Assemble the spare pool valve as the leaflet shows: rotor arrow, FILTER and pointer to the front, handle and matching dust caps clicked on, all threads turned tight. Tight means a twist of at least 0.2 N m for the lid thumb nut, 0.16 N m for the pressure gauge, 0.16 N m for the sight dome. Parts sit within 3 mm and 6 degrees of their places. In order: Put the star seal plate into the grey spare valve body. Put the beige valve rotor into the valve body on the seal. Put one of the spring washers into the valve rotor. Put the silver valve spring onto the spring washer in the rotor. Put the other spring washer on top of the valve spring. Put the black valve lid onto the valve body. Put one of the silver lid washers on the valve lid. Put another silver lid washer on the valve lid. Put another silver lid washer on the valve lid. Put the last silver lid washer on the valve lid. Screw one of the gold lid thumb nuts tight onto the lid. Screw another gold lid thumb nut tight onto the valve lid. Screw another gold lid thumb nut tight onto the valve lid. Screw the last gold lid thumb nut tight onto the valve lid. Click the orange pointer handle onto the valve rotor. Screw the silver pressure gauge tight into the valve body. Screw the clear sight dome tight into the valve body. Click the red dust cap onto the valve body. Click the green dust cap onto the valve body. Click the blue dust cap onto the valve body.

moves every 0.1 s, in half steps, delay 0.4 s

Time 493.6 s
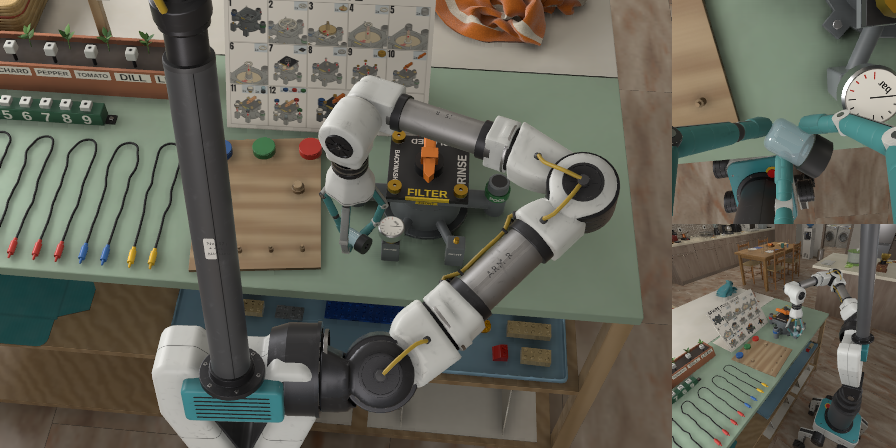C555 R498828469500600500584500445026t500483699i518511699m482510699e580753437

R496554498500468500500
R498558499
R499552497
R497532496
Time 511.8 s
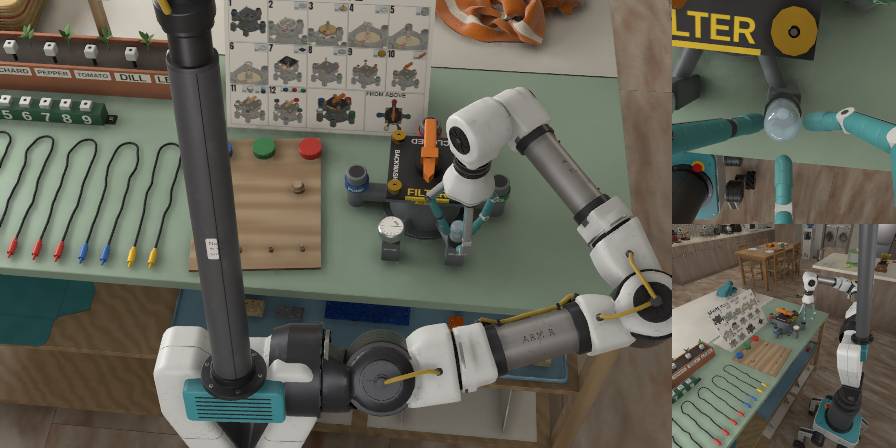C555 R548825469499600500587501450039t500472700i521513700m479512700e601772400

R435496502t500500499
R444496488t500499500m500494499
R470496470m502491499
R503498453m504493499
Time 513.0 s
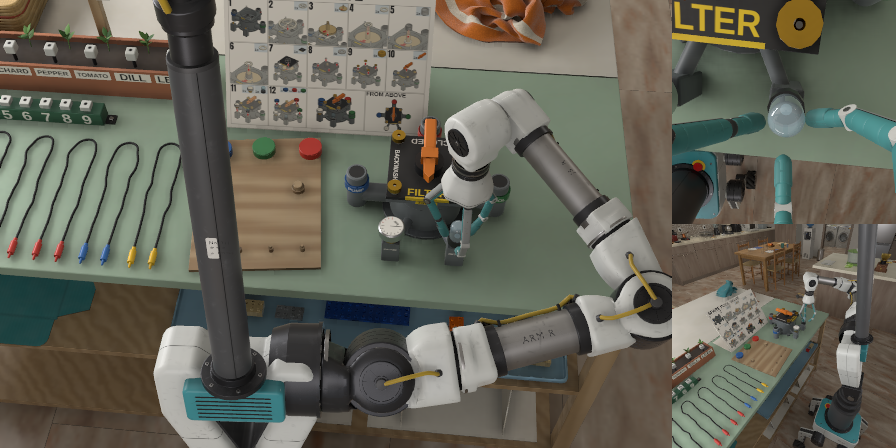C555 R548825468499600500587501451038t500472700i520513699m478512699e601772399

R435494502t500501500e487470531
R444496488t500499500
R470496470m503491499
R503498453t500499500m504492499
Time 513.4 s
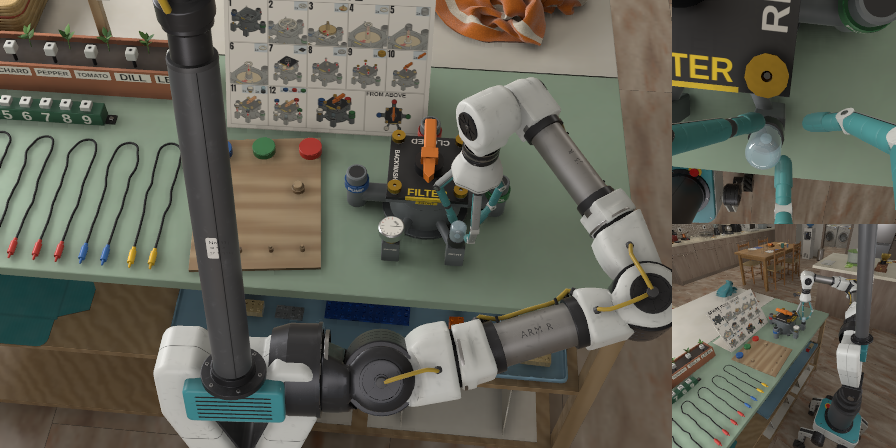C555 R549825475499600500587500450037t500476699i521512699m479515700e600768404

R526498442m501498500
R534498457i496503500m499500500
R537498489i492503499
R534498526i490502499
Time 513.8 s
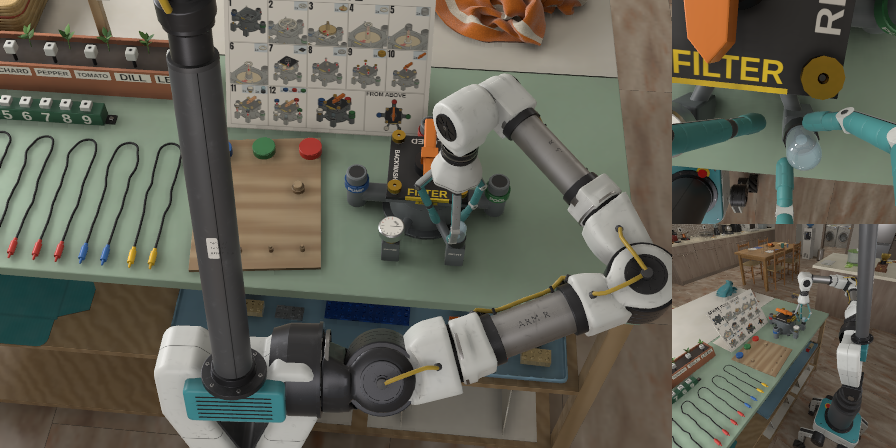C555 R542825472500600500587500450037t500476699i522511699m479513699e599768405

R533498552i498501500
R517500553i500501500
R486500533t500506499
R454498513t500503500
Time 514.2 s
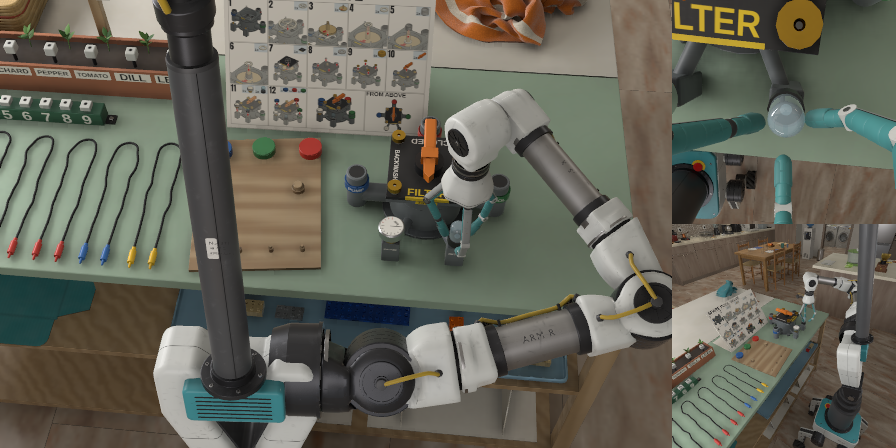C555 R548825468499600500587501450038t500472700i521511699m478512699e601772399

R435496502t500501500
R444496488t500499500e492482516
R470496470m503491499
R503496453m504493499
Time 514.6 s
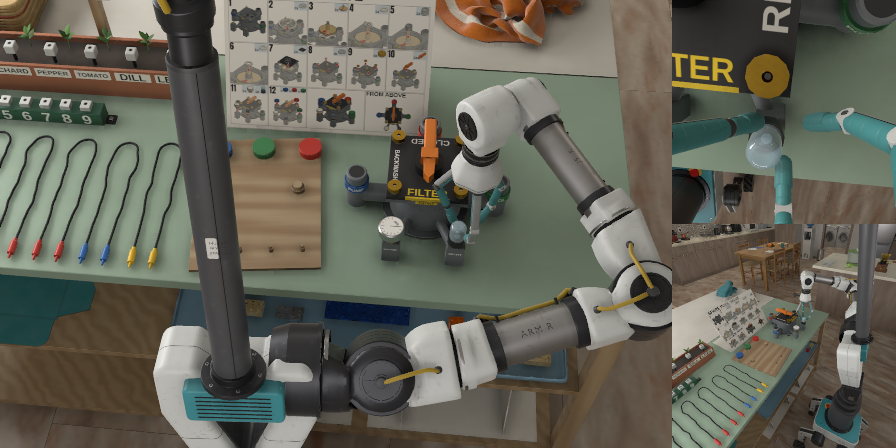C555 R549825474499600500587500450037t500476699i521512699m479515700e600769404

R526498442m501498500
R534498457i496503500m499500500
R538498490i491503499
R534498526i490501499
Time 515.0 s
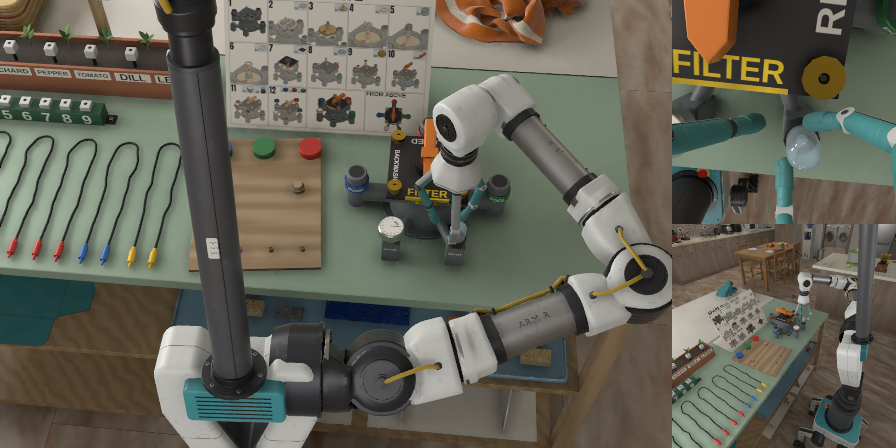C555 R542825471500600501587500450037t500476699i525510700m480512699e599768405

R533500552i498500500
R517500553
R486500533t500506499i502500500
R454498513t500503500i501500500
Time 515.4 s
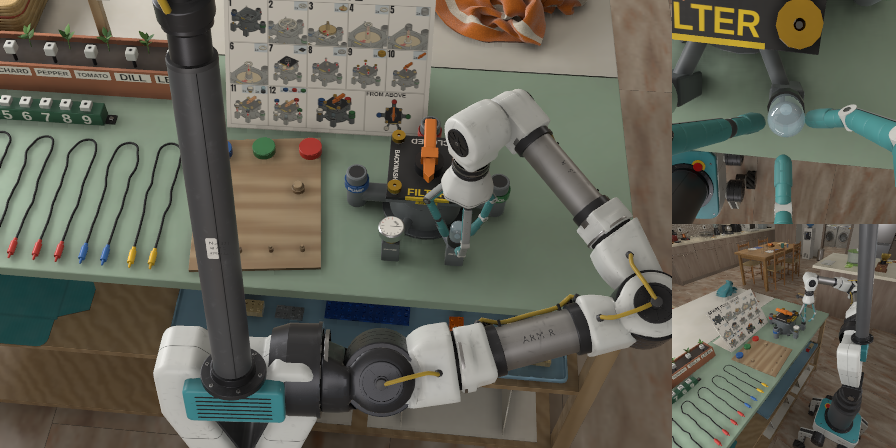C555 R547825467499600501587501450037t500474699i522512699m479512699e601772399

R435496502t500501500e485474535
R444496488t500499500e491482518
R470496470m502491499
R503496453m504493499
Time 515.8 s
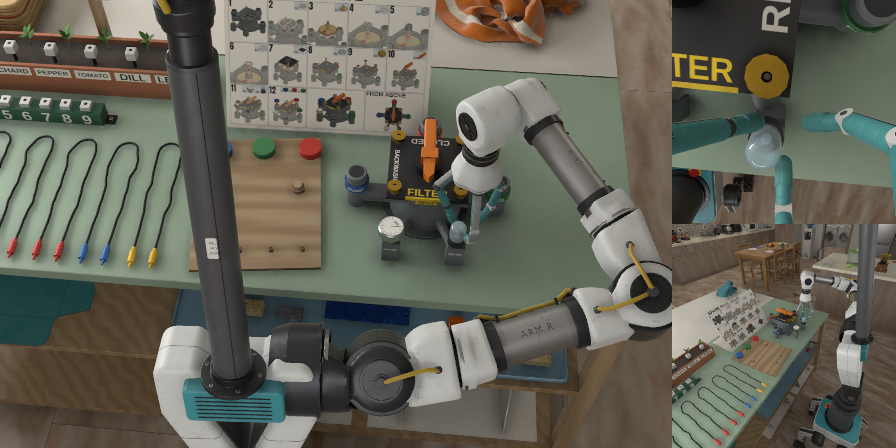C555 R549825474499600500587500450037t500476699i521512699m479515700e600769404

R526498442m501498500
R534498457m500499500
R537498489i492503499m500501500
R531498524i490502498
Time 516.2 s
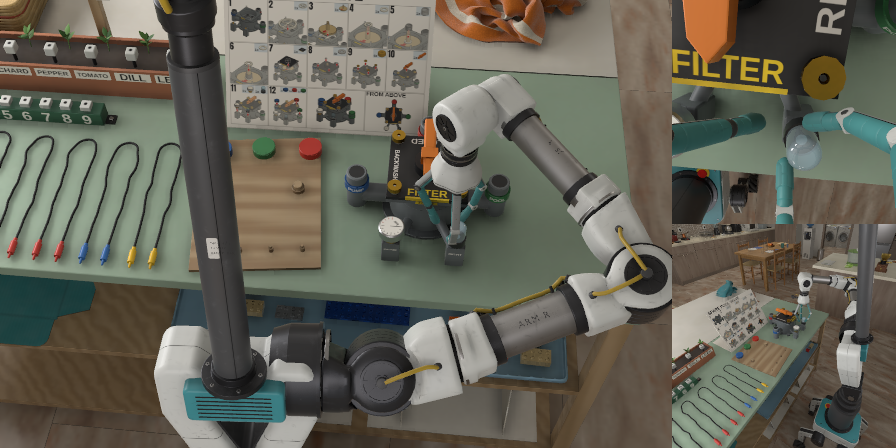C555 R542825472500600500587500450037t500475699i522512700m479513699e599768405

R522498546i498501500
R508498539t500503500i500501500
R487500514t500505499
R474498494
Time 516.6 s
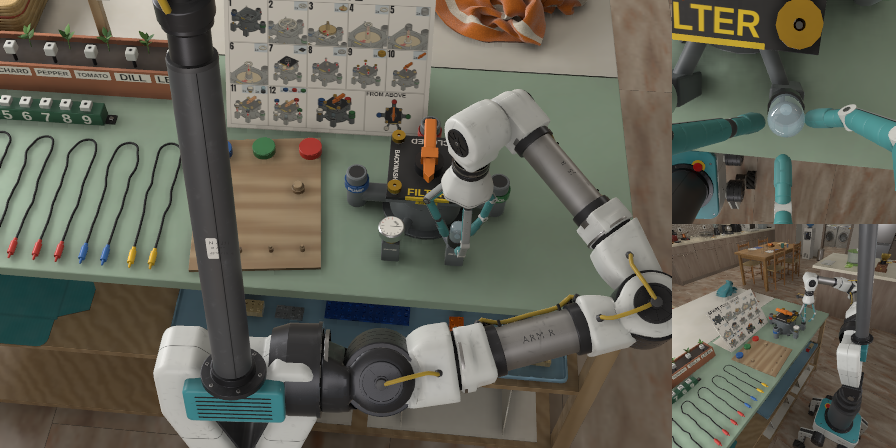C555 R547825467499600501587501450037t500475699i522511699m479511699e601772399

R475496488t500501500
hold
Rt500499500
hold
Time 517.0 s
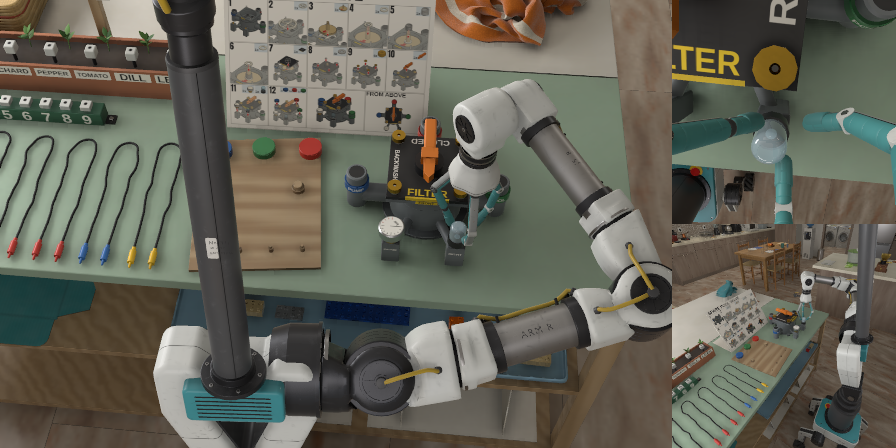C555 R548825472499600500587500450035t500476699i521512699m479512699e600770402

hold
R499498479
R500496462
R510496474
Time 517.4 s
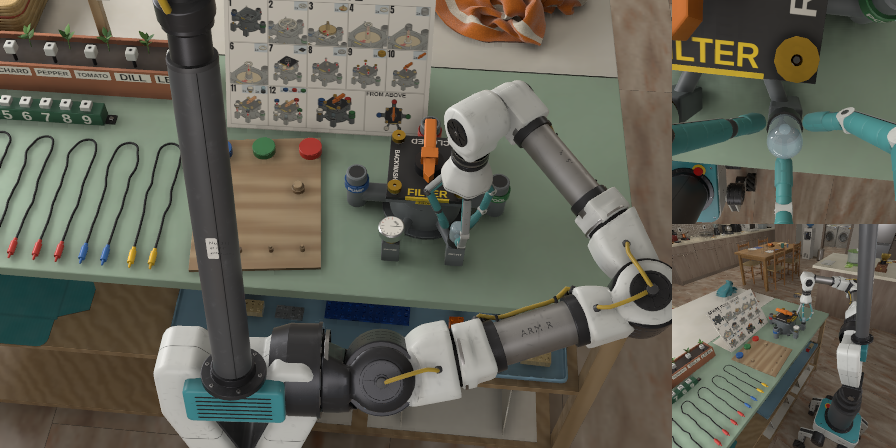C555 R546825471500600500587500450036t500475699i521512699m479512699e600770403

R521496502
R530498535
R527498549t500502500e494486517
R502498541t500506499e490474526
R469498523e488470530
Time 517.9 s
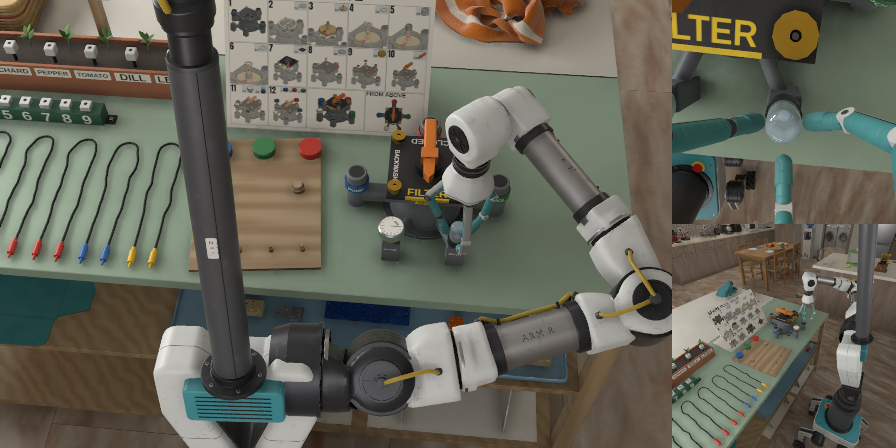C555 R547825468500600501587501450036t500475699i521512699m479512699e601772400

R441498507501500498500t500501500e487476536
R436498495m499497500e488480530
R457496479m499493500
R486498460m503490499
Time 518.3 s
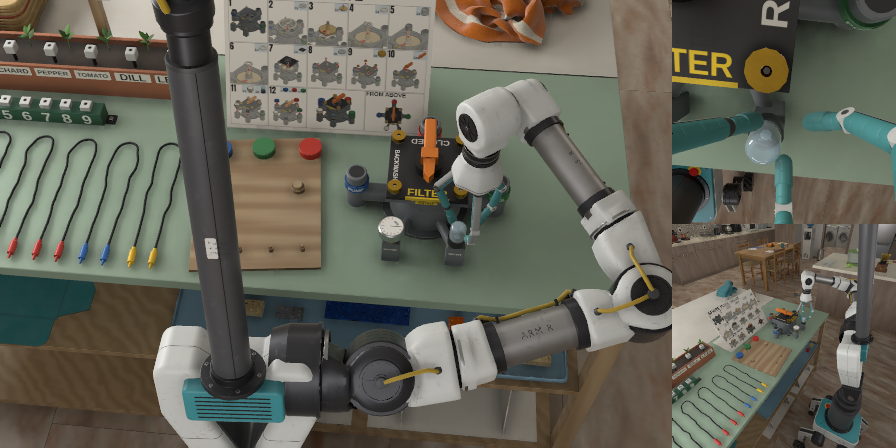C555 R550825474499600500587501450036t500476699i521512699m479512699e600769403

R515496445m502496499
R532498444m500498500
R535498473i494503500
R536498509i489502499
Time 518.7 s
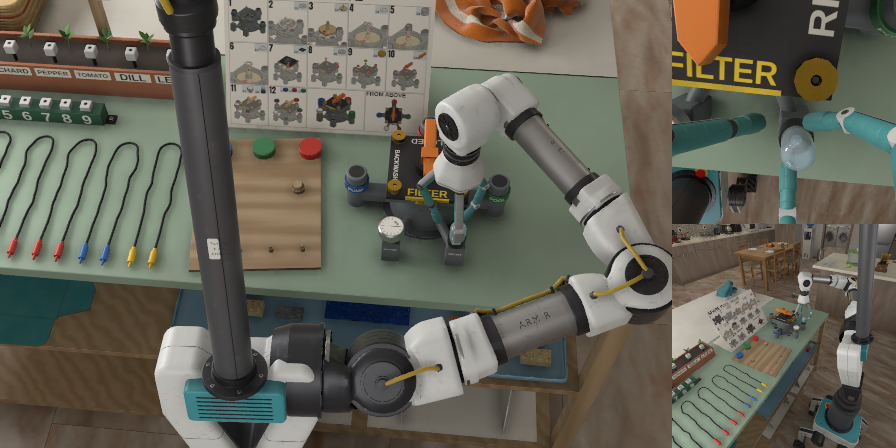C555 R542825473501600500587499450037t500476699i521512699m478514700e599767406

R533498543i496500500
R528500556t500501500i499501500
R503500544
R471498524t500505499i501500500
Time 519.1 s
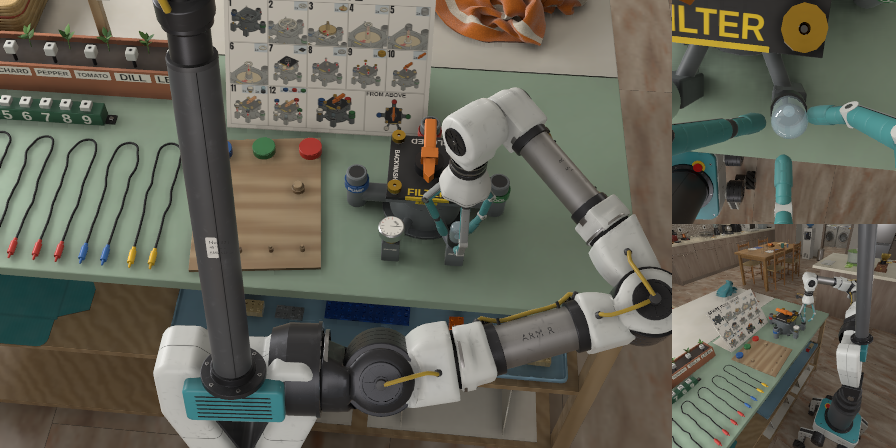C555 R547825467500600500587501450036t500475700i522512699m479512699e601772399

R441496507t500501500
R435496497
R457498479m500493499e496492505
R485498462m503490499
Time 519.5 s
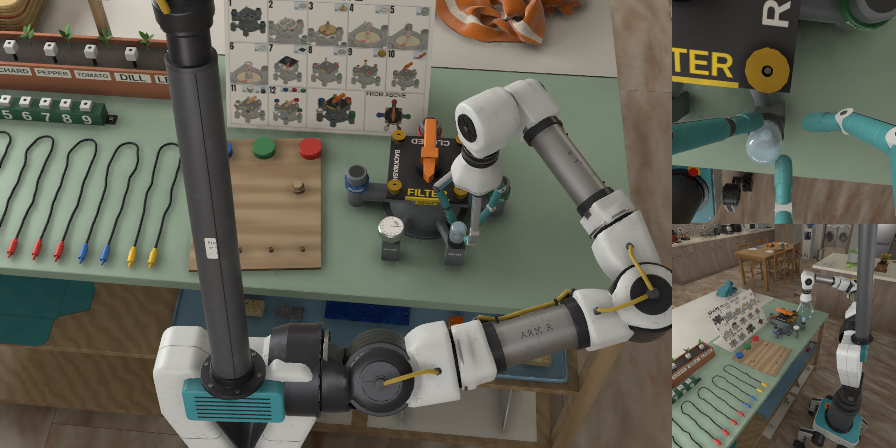C555 R550825475500600500587500450036t500476700i521512699m479514700e600770403

R515498445m502496499
R532498444m499498500
R537498474i494504500m499500500
R537498507i490502499
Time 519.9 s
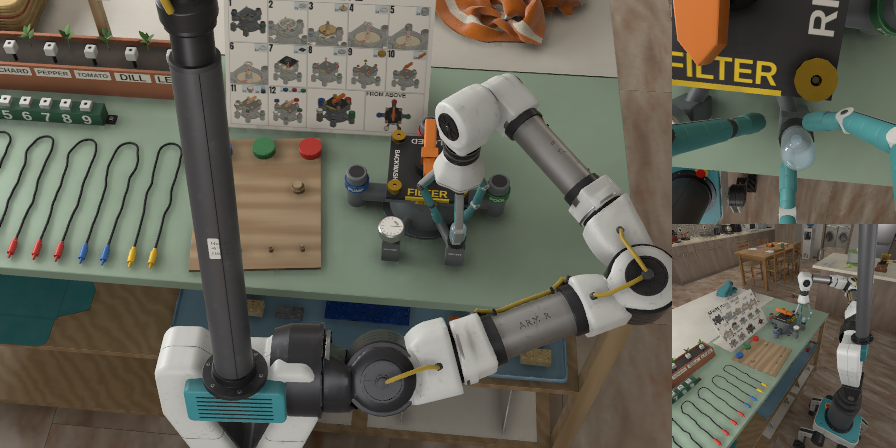C555 R542825473501600500587499450036t500476700i521512699m479514699e599767406

R534496541i496500499
R527498555i499501499
R503500544i500501500
R471498524t500506498
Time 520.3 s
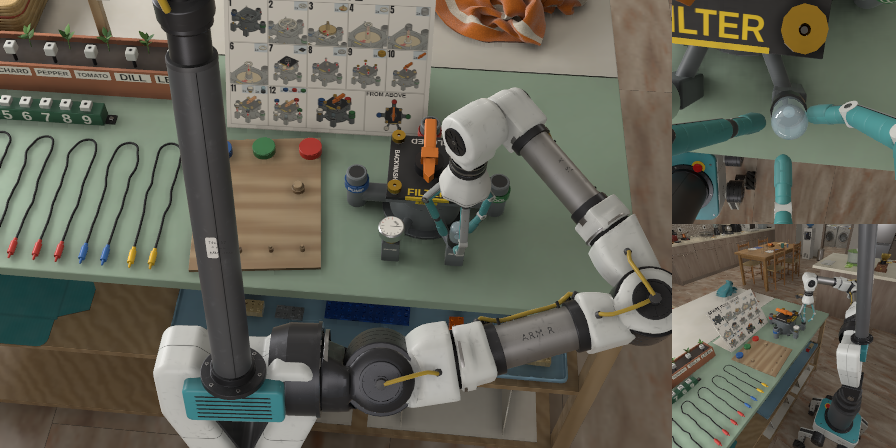C555 R548825467500600500587501450037t500474700i522512700m479512699e601772399

R441498507t500501499e487470531
R435496497e489474528
R457496479t500499501m500493500
R488498461m504490499
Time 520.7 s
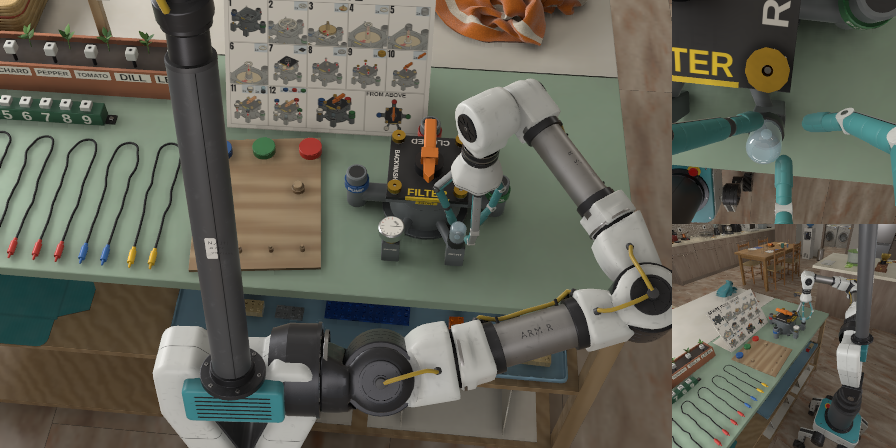C555 R550825474500600500587500450036t500476699i521513699m479514699e600770403

R517498446m502496499
R532498444m500498500
R535498473i494504500m499500500
R536498509i490502499
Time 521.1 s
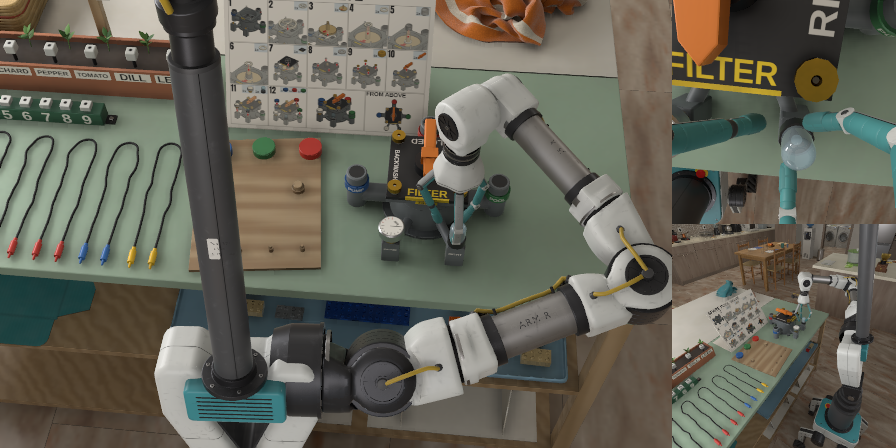C555 R542825473500600500587500450036t500476700i522512700m479514700e599767406

R533498543i497500499
R527498555
R503500544t500506498i501500500
R471498524t500505498
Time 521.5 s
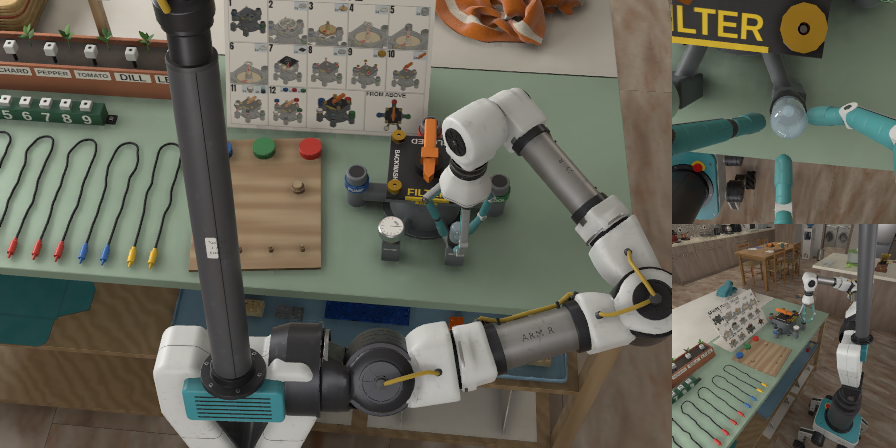C555 R547825467500600501587501450036t500476700i522512700m479512699e601772399

R441496507t500501499e487470531
R436496495t500499500e490476526
R455496478t500499501m499493500e500494500
R486496460m502489499e510516471
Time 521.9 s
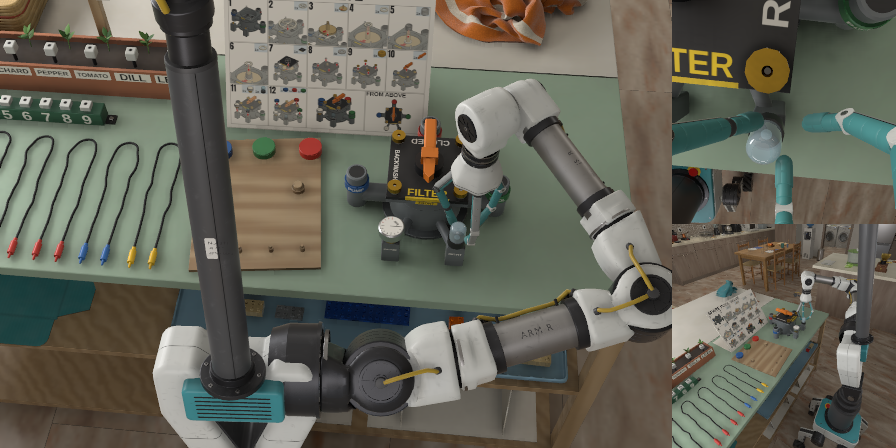C555 R550825475500600500587500450036t500477699i521512699m479514699e600770403

R515498445m502493499e518538449
R532498444m499497500e519546443
R535498473i494504499m499499500e512532461
R536498509i490502499
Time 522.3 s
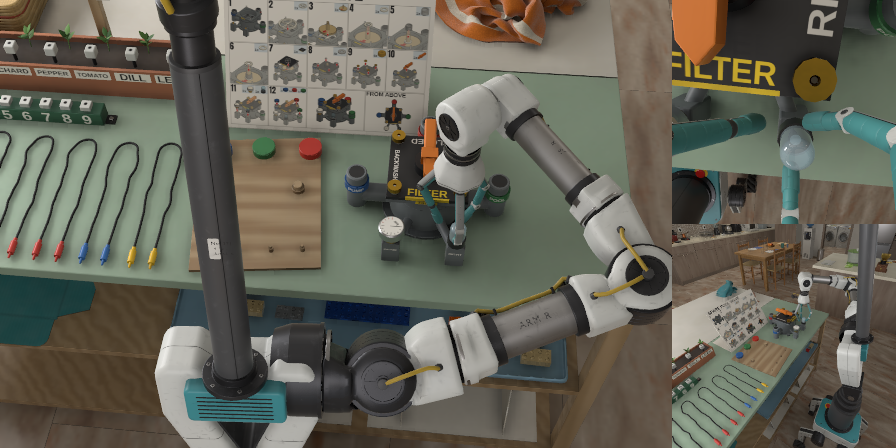C555 R542825473500600500587500450037t500476699i521512699m479515700e599767406

R533498543i496501500
R527498555i499501500
R505500545i500501500
R472498522t500505499
